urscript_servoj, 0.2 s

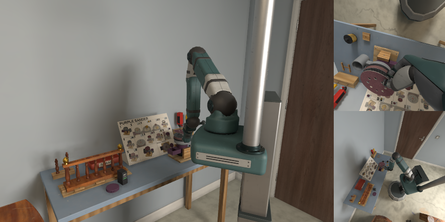R joints 53 49 133 -47 -170, 338 -410 200, 51 -85 -13, 4 18 -98, 0, tips 15 39 124, 20 50 125, 4 51 126. Torso joints 819. Base. Camera -46 893 684, 35 -91 -23, -93 -37 0
servoj([0.9326, 0.8490, 2.3201, -0.8241, -2.9743])
rq_move(255)
set_thumb([0.015, 0.039, 0.124])
set_index([0.020, 0.050, 0.125])
set_middle([0.004, 0.051, 0.126])
set_torso([0.819])
set_base([0.000, 0.000, 0.0000])

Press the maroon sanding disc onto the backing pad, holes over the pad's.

servoj([0.9328, 0.8485, 2.3209, -0.8247, -2.9746])
set_thumb([0.015, 0.048, 0.121])
set_index([0.020, 0.044, 0.123])
set_middle([0.004, 0.047, 0.123])
set_base([0.000, 0.000, -0.0001])
